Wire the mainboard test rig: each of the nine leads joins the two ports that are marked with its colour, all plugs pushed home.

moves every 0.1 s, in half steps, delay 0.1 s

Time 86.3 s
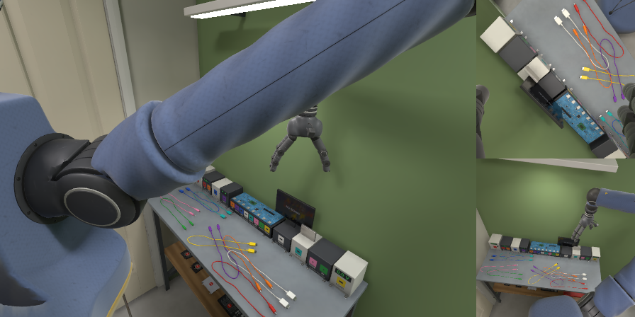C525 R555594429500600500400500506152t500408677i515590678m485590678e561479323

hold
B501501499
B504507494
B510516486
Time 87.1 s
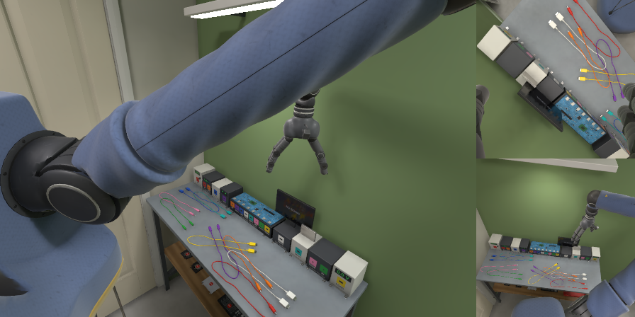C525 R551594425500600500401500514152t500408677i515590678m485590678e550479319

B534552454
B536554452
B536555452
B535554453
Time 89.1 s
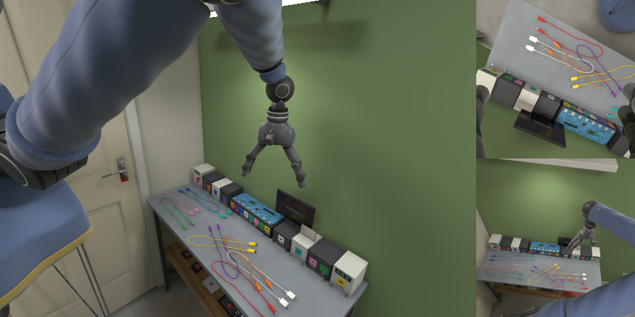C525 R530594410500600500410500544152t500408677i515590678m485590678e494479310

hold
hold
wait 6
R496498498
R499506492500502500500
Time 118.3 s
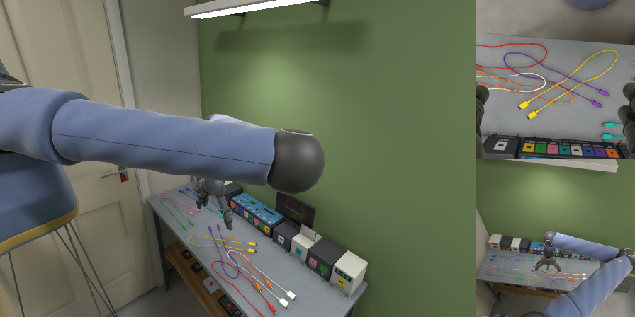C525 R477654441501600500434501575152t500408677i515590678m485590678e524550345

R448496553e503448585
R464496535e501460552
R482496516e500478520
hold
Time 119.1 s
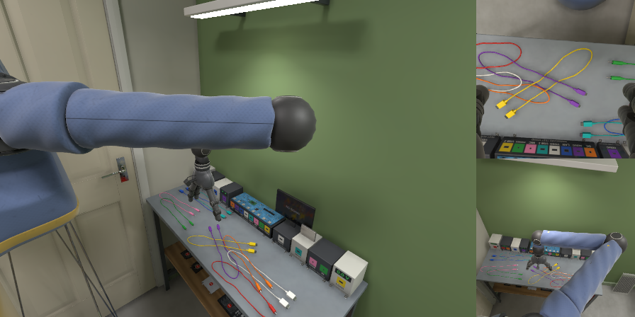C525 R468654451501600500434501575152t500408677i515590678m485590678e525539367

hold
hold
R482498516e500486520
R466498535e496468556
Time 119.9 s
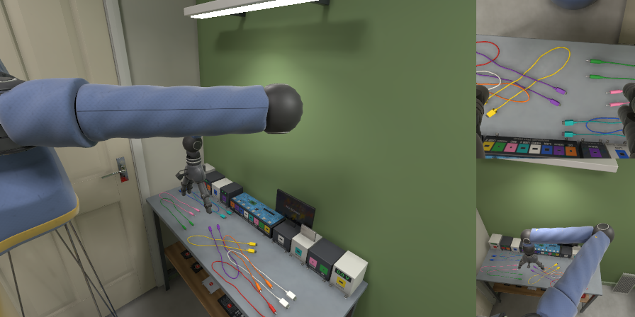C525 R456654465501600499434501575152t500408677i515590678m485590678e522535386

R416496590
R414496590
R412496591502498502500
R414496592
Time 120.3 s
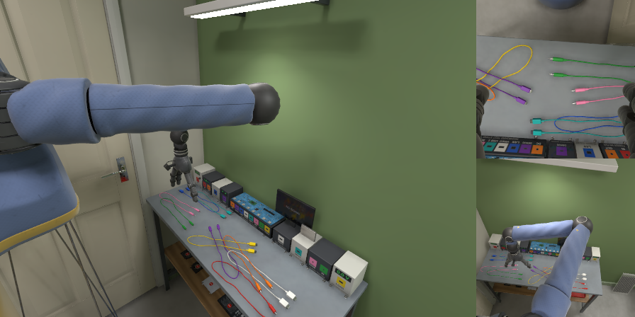C525 R438654485500600499434501575152t500408677i515590678m485590678e514538413

R416496590
R416496590
R423498583
R432498571
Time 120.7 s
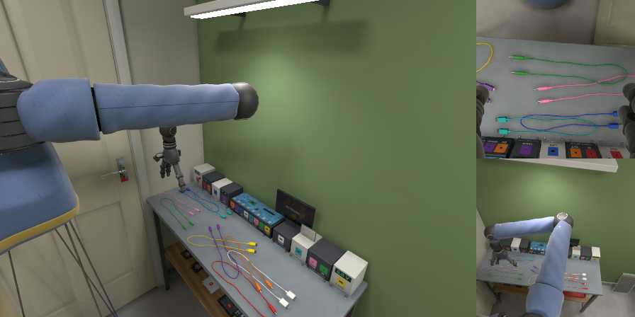C525 R420653505500600499434501575152t500408677i515590678m485590678e501541437

R448496553
R464496535
R482498516
hold
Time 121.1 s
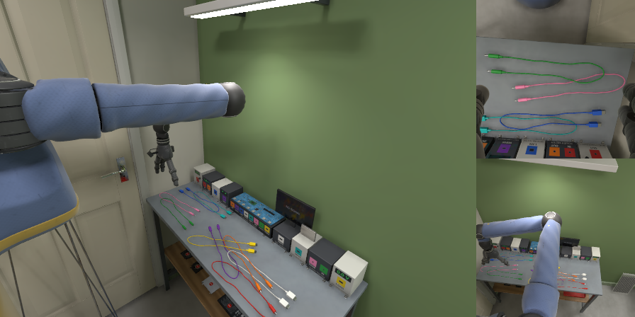C525 R410653516500600499434500575152t500408677i515590678m485590678e491542450

hold
hold
hold
R498498502
hold
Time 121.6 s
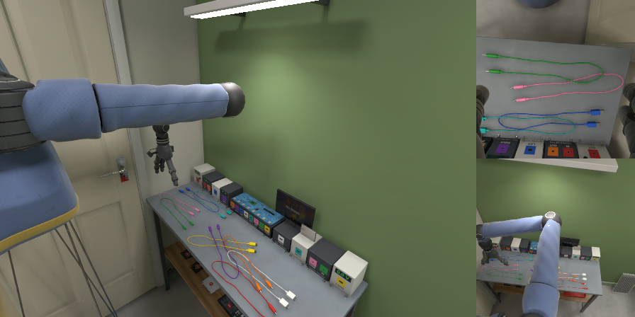C525 R410653516500600500434500575152t500408677i515590678m485590678e491543450

hold
hold
R513504489500504500500t500508500i500492500m500492500e514482485
R531510477502508500500t500512500i500488500m500488500e525466472
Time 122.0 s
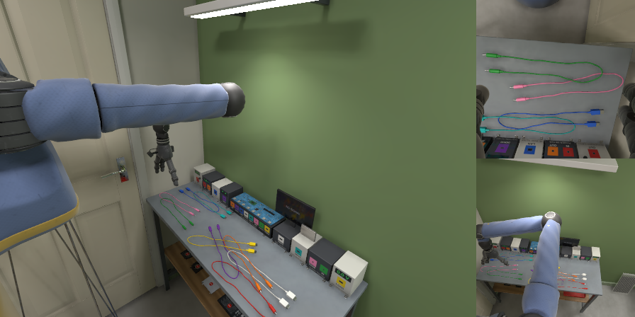C525 R411654516500600500434500575152t500408677i515590678m485590678e491543450

R541510470502510500500t500511500i500489500m500489500
R546512467502510502500t500509499i500490499m500490499
R546514467502510502500t500507500i500489500m500489500e535468455
R545514469502512502500t500506500i500489500m500489500e530466461
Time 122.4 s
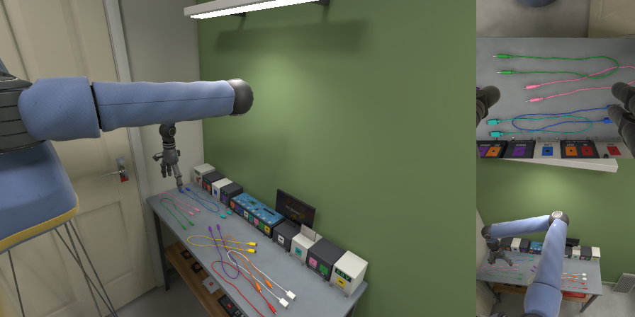C525 R420657509499600501440498580129t500423677i515574678m485574678e497539442

R543510472502512500500t500506500i500488500m500488500e533494453
R542514468502510502500t500507500i500489500m500489500e536514445
R543512468502510502500t500507500i500489500m500489500
R545512469502512500500t500508500i500488500m500488500
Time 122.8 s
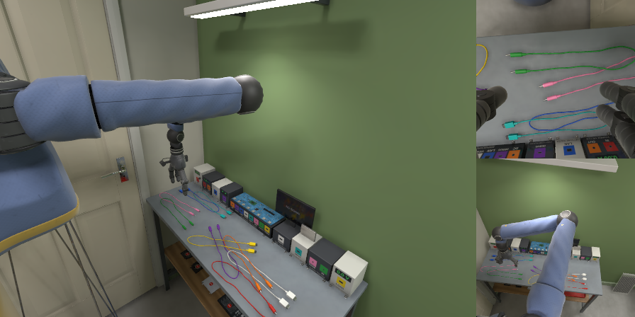C525 R431660503498600503447496584107t500431677i515561678m485561678e504535432

R545514469502512500500t500508500i500488500m500488500
R543514468502510500500t500509500i500488496m500488496
R543514468502510500500t500509500i500488490m500488490e530510439
R543512468502512500500t500510499i500487483m500487483e528510439
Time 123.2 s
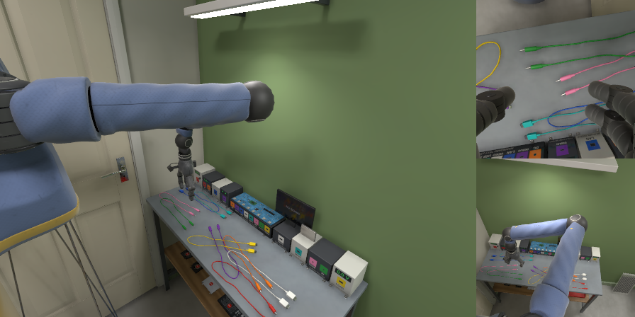C525 R441663496498600505454494589082t500441677i515545676m485545676e511538420

R543512468502512500500t500509500i500489486m500489486e526510438
R543514468502510500500t500511493i500490492m500490492e524508440
R545512471504510500500t500512488i500490498m500490498e523506438
R543512470504512500500t500512484i500494499m500494499e521516436
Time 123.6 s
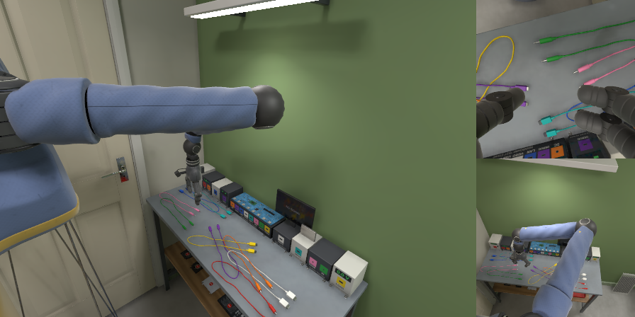C525 R453667488497600508463492592050t500457671i515529661m485529661e517540405

R543510468502512500500t500512488i500494500m500494500e521526430
R543514468502510502500t500509494i500496500m500496500e517530431
R543514468502510500500t500507498e517520433
R545512469502512500500t500506500e515508437
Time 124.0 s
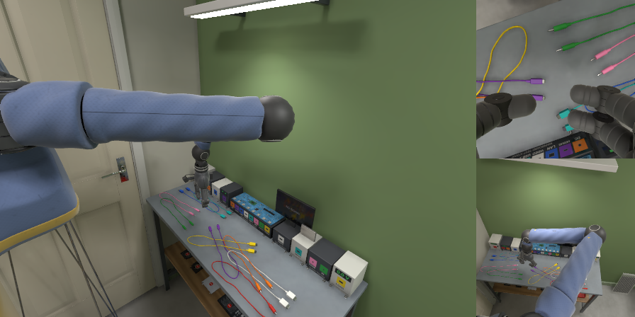C525 R462670482497600509470490595033t500469659i515524660m485524660e520543394

R543512468502512500500t500505500
R543512470502510500500t500504499i500499499m500499499
R543514468502510500500t500506497i500496498m500496498
R545512469504512500500t500501499i500498499m500498499
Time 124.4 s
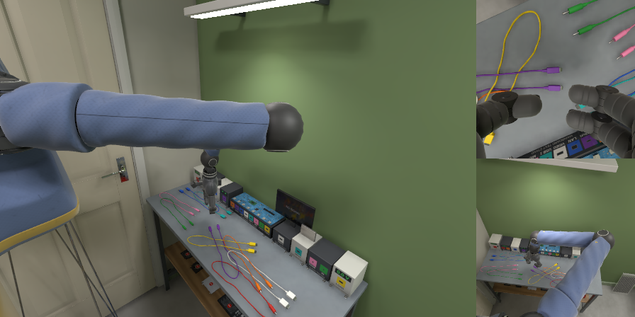C525 R472673475497599511477489597026t500474658i515522660m485522660e523545381

R545512469504512498500t500504499i500496499m500496499
R543512468502510498500t500499502i500502501m500502501e506502446
R543512470502510500500e503502448
R543512470502512500500e504504442
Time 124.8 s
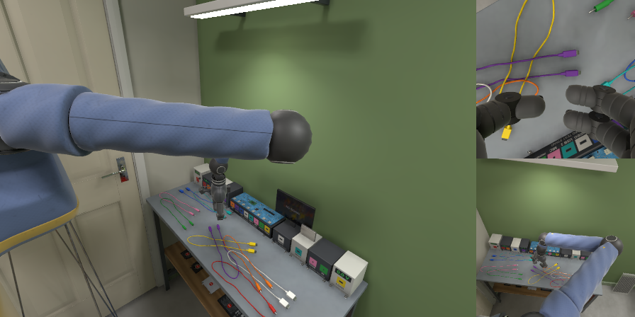C525 R482677468498599513486487598021t500477658i515520659m485520659e524547369

R543512468502512500500e502506446
R543514468504512500500e500506446
R545512469504510498500
R543512468502510498500
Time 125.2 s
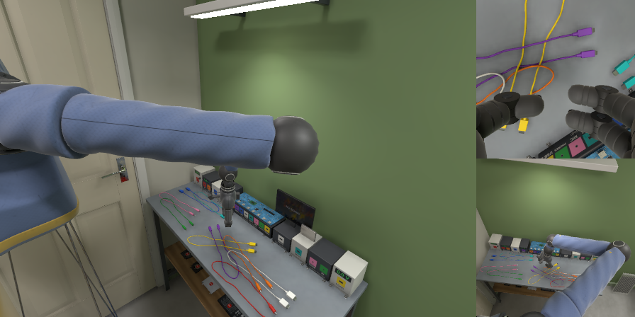C525 R493680462499599515495485599024t500476659i515522660m485522660e524547358

R543512468502512500500
R543512470502512500500
R543512468504510498500
R543512468504510498500e494504457
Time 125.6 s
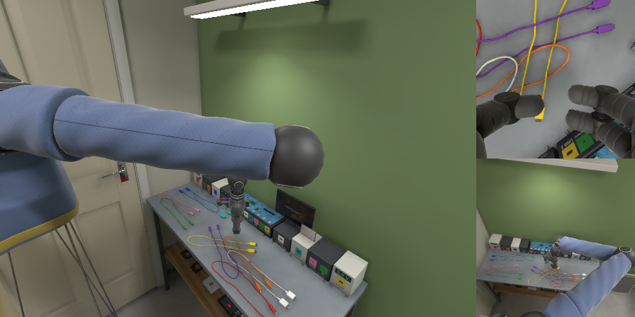C525 R503683455500599517503483599024t500476659i515522660m485522660e524549348

R543512468502512498500e496500461
R545512471502512498500e496500461
R545514469502510500500
R543510470504510500500
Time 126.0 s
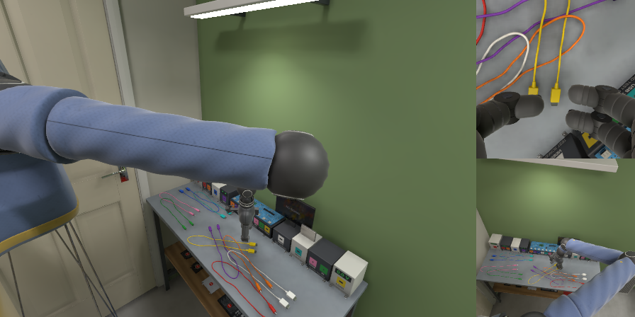C525 R513687448502598519511481598024t500476659i515522660m485522660e523549339

R539510472502510498500
R533508475502510498500
R517504488
hold
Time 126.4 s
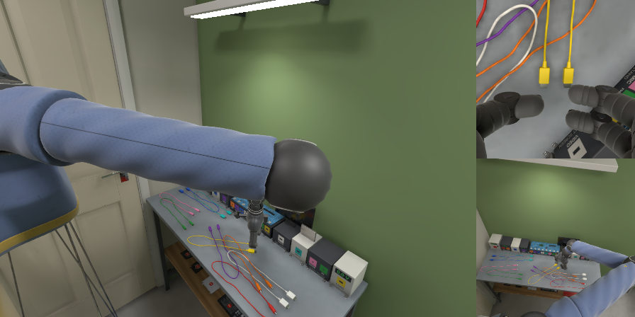C525 R522690442504598520518479596024t500476659i515522660m485522660e522550332

hold
R496496500
hold
hold
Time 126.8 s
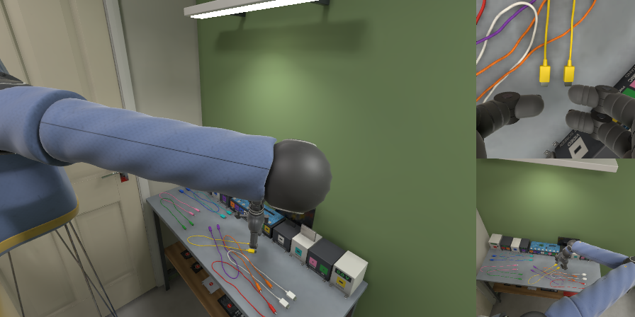C525 R522690442504598521518479596024t500476659i515522660m485522660e522550331

R498496498
hold
hold
R496496500
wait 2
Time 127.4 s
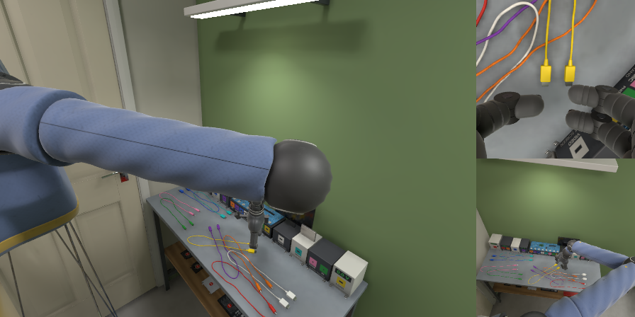C525 R522690442504598521517479596024t500476659i515522660m485522660e521550331

R490512501
R480530502
R472548503e502522522
R469556505500502500500
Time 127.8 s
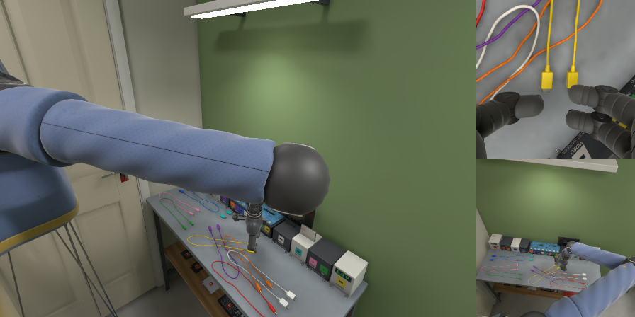C525 R519694442504598520518479596024t500476659i515522660m485522660e522552332

R476550503
R484540502
R490530501
R496522500
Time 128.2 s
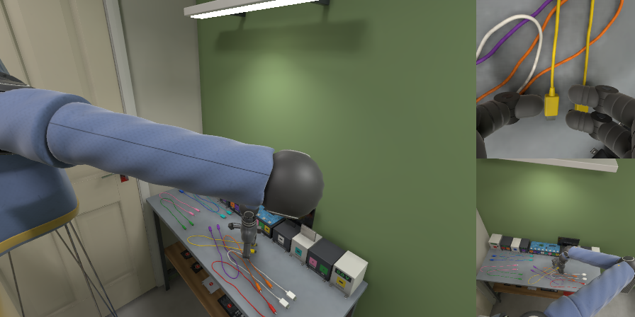C525 R515705443504598520518479596024t500476659i515522660m485522660e522557337

R498518498
R498514500
Rt500504501i500496500m500496500
Rt500505501i500495500m500495500
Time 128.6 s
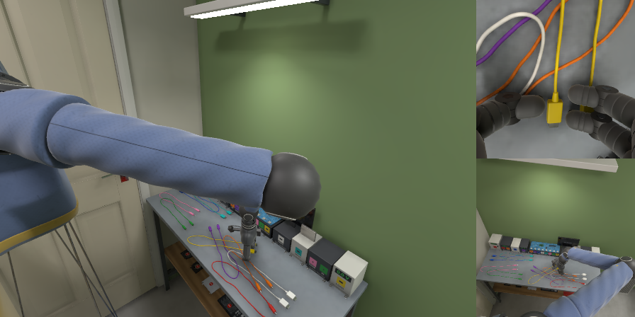C525 R515708443504598519518480596022t500477657i515522660m485522660e521559338

Ri500495500m500495500
Rt500499501i500495500m500495500
R498508504i500495500m500495500
Ri500495500m500500501
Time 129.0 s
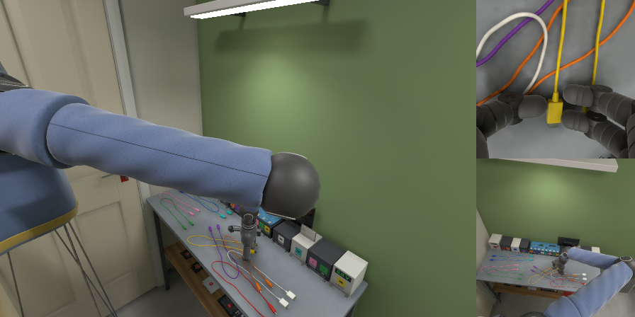C525 R515708443504598518518481596014t500479658i515516660m485516660e522559339

Ri500495500m500501500
Ri500495500m500502500
Ri500495500
Ri500495500
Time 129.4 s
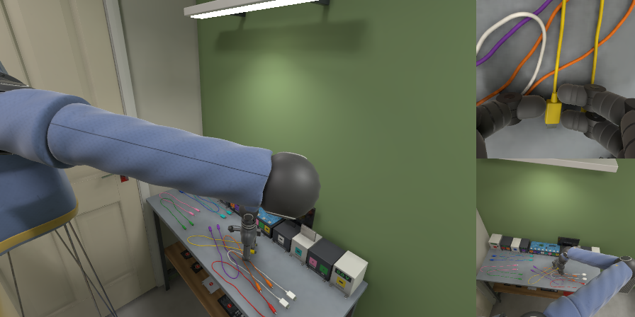C525 R515708443504598518518481596012t500479657i515510660m485517660e522559339

Ri500495500
Ri500495500
Rt500504500i500498499m500497499
hold
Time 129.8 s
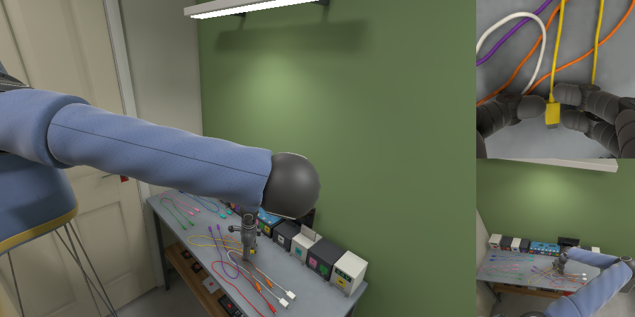C525 R515708443504598518518481596010t500479657i515505661m485517660e522559339

Rt500505500i500499498m500497499
hold
Ri500497498m500497499
Rt500505499
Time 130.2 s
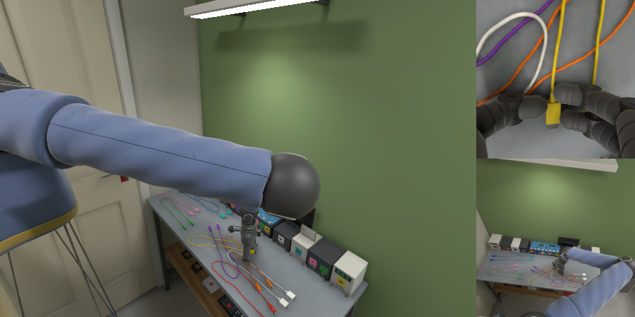C525 R515708442504598519518481596009t500480657i515507660m485515660e522559339

Ri500496498m500496499
hold
Rt500507498i500495497m500496498
hold
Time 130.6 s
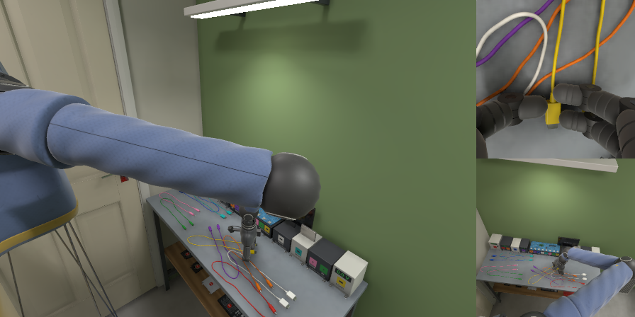C525 R515708443504598519518481596008t500480657i515506660m485515660e522559339

hold
R498496504t500508498i500494497m500495498
R498484504
R498474504502498500500t500509497i500492496m500494498e501486490
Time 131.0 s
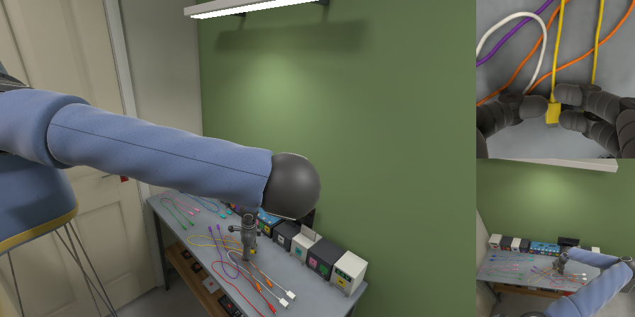C525 R515708443504598519518481596007t500481658i515507661m485514659e522559338

R498460502500494500500t500510496i500491495m500493497e503476492
R496440500498488500500e503470492
R496424500494482499500t500511494i500489494m500492496e505462494
R496416502492478501500e506458505
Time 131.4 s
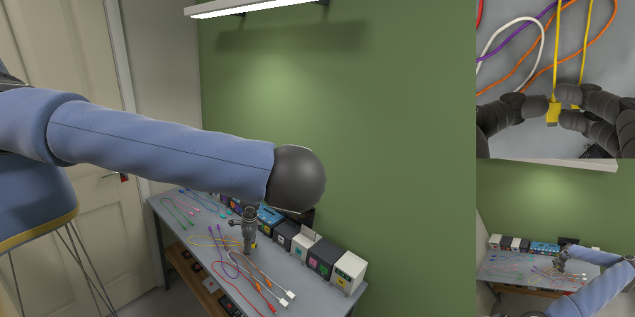C525 R515698443503598519512481597007t500482659i515507662m485514660e522554337

R495414506490478501500
R491412511490478499500t500512494i500488493m500491496
R484410518492480497500
R477408528494484495500t500513492i500487492m500490495
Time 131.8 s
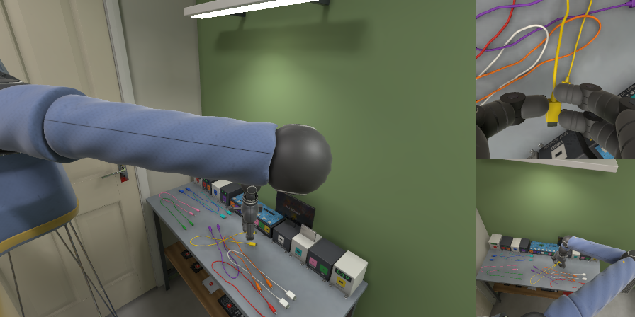C525 R514680445501599513496487599007t500482659i515507662m485514660e523545337

R472408533497488494500e505462531
R466410539497490492500t500515492i500486492m500489495
R461410544499490492500
R459412548499492492500t500516491i500485491m500488494
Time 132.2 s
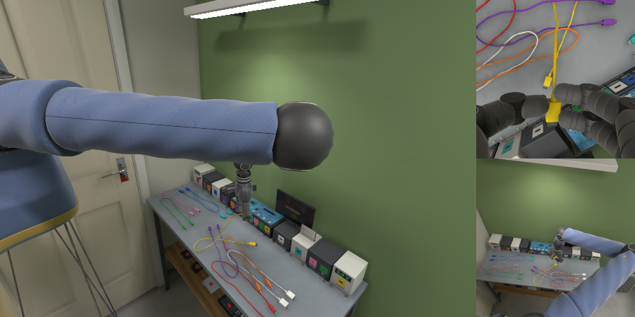C525 R508661452505599512487489598006t500482659i515507662m485514660e524537342

R461410548501494492500e503456551
R459410550501494492500t500517490i500484490m500486493e500450554
R459410550501494490500e501454550
R457410550501494490500e499458552
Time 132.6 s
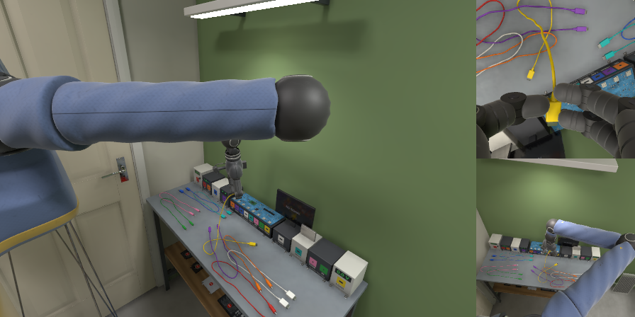C525 R500642463510599513481489597006t500482660i515507663m485514661e525527353

R457410550503492492500t500519489i500483489m500485492e494452554
R457416548501492492500
R459410550501494492500t500520488i500482488m500484491
R459412550503494492500
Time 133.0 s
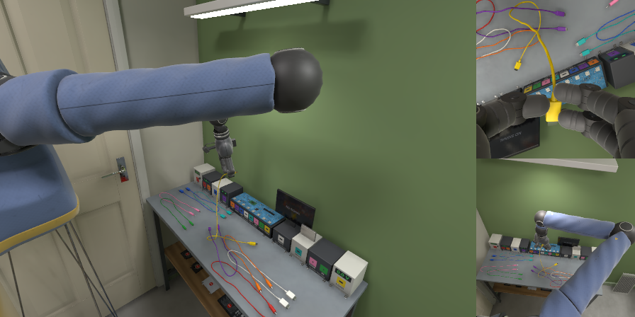C525 R492623474516597516475488596006t500482660i515507663m485514661e524517365

R459412548503494492500t500520486i500481487m500483490e485444551
R459410548503494490500
R457410548503494490500t500521486i500480487m500482490
R457412548501494492500
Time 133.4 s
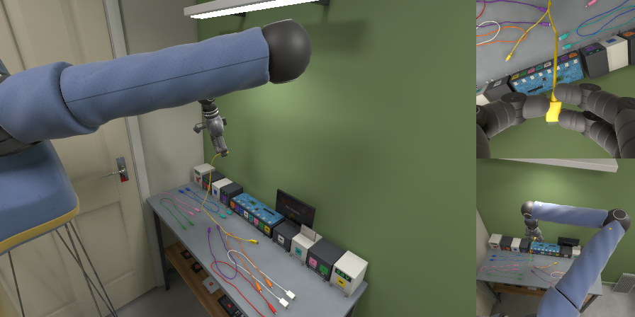C525 R484604485521596519470488595006t500482660i515507663m485514661e520504378

R459412550501492492500t500522485i500480486
R459412550503492492500e471438545
R457412548503494490500t500523484i500479485m500481489e465426543
R457412548505494490500e462426540
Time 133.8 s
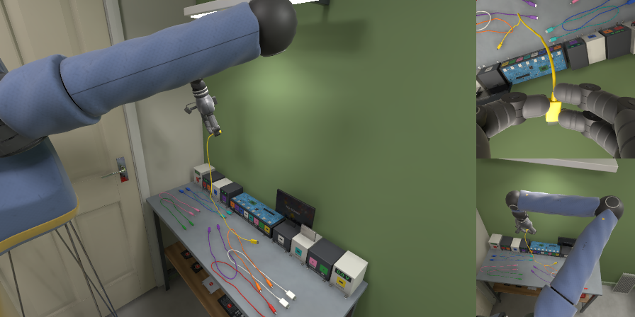C525 R475585496526594522464488593006t500482660i515507663m485514661e514491390

R457414548503494492500e458424534
R461418544503494492500e447404525
R464424540503494492500e434386513
R468436533503494494500e437398504
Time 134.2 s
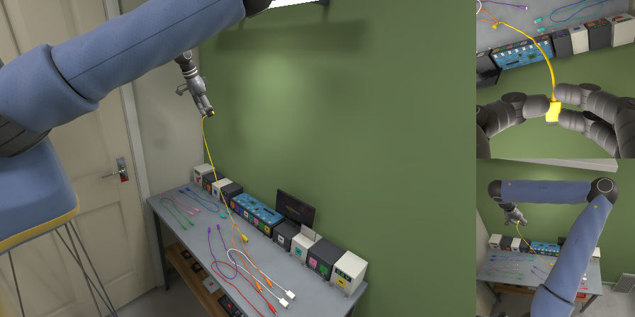C525 R468567506531592526459489591006t500482660i515507663m485514661e503472398

R475454524502496496500e452428499
R489474511e476464496
R496490504
hold
